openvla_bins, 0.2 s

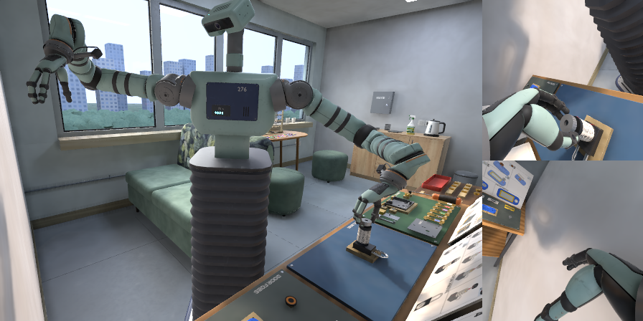R -471 -156 625, -3 97 25, -3 25 -97, 81, tips 13 -10 103, 18 89 104, 3 90 105. L 349 167 688, -3 97 26, 94 -6 34, 31, tips 13 -18 105, 20 -61 105, 5 -61 105. Base. Camera 421, 4 -97 -25

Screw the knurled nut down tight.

128 127 129 128 128 128 255 128 128 128 128 128 128 128 128 128 129 128 128 132 47 107 104 128 128 128 128 128 128 128 128 128 128 128 128
